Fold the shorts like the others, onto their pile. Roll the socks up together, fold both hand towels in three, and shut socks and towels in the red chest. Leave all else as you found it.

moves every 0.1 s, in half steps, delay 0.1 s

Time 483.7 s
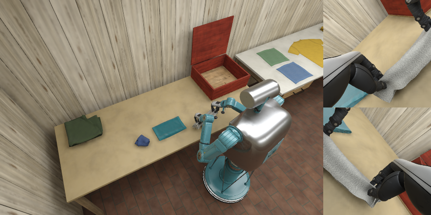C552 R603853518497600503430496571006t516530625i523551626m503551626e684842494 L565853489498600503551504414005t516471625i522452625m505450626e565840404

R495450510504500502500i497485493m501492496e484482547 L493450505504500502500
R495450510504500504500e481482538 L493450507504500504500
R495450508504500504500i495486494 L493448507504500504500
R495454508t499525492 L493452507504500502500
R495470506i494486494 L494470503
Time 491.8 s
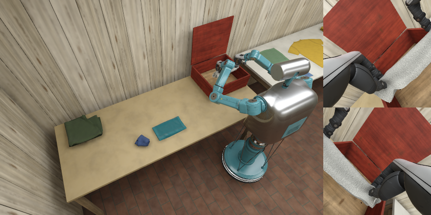C552 R658801612492599514447484584004t514531625i518550625m505550625e737797579 L616801593496599516531516406005t517471625i522452625m505451625e598800509

R479526536498500498500 L477528536498500500500
R477534536 L477534534498500500500
R479540534498500500500 L477538532498500500500
R481544532498500500500 L479542532498500500500
R481544528498500498500 L481544530498500500500
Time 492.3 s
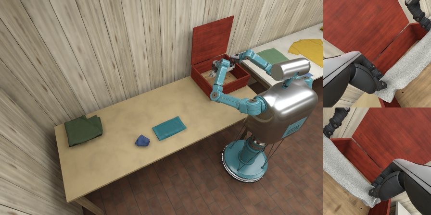C552 R653809622493599511447486584004t514531625i518550625m505550625e732797578 L610809602496599513531513406005t517471625i522452625m505451625e601800512

R484546527 L484546527498500500500
R488546523498500500500 L486546523498500500500
R490546519498500500500 L488544519498500498500
R492544517498500498500 L491544515498500498500
R493544513498500498500 L493544513498500500500
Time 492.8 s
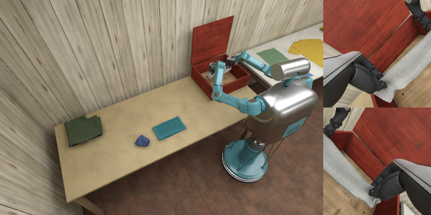C552 R649821629494599509447489584004t514531625i518550625m505550625e728798576 L606821609497599510531511406005t517471625i522452625m505451625e604801513

R495544512496500498500 L495544512496500500500
R497546512 L495546510
R495546510498502500500 L495546510498500500500
R495546508498502498500 L495546508498500500500
R497544506498500498500 L495544506496500500500
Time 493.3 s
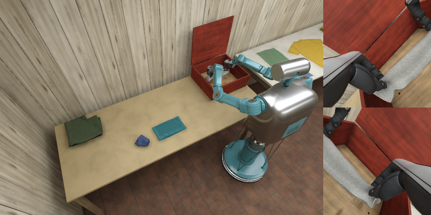C552 R647834632496600507447492584004t514531625i518550625m505549625e725800574 L604834612498600507531508405005t517471625i522452625m505451625e607803514

R500538504 L498538504
R500532502498500500500 L500532502
R500524502e498498500 L500524500
R500516502 L498516500498500498500
R502508502 L500508502
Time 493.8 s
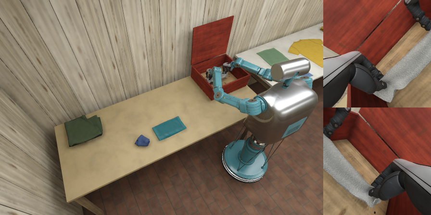C552 R646843633497600505447494585004t514531625i518550625m505549625e723801572 L604843613498600506531506405005t517471625i522452625m505451625e609805515

hold
hold
hold
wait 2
L498498498
hold
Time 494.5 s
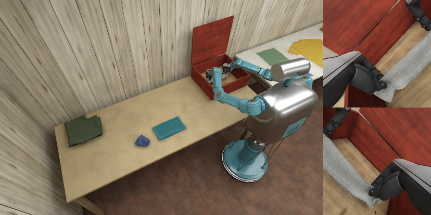C552 R647844633497600505447494585004t514531625i518550625m505549625e724801572 L604844613499600505531505405005t517472625i522452625m505451625e610805515

L498500500
hold
R500500500
hold
R500504500 L498504498
R500510500 L500510498
R502518498498500498500 L500518498500502502500
